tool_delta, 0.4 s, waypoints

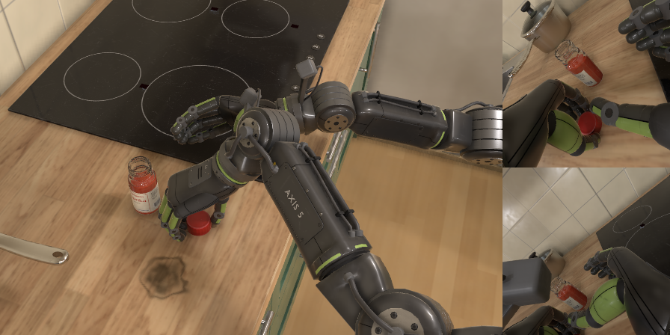R -80 648 628, -72 23 -66, -68 0 74, 74, tips 15 3 125, 21 91 126, 4 92 125, -12 92 122, -27 92 108. L -79 720 539, 1 100 0, 100 -1 4, 35, tips 15 -20 125, 21 -70 126, 4 -70 125, -12 -70 122, -28 -70 109. Camera 737, 1 74 67, 100 -1 0

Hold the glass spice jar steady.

R500500500500500500501t500500500i500500500m500500500r500501500l500503499 L493507469503499493482t502475493i500512497m500505498r500506500l500504500
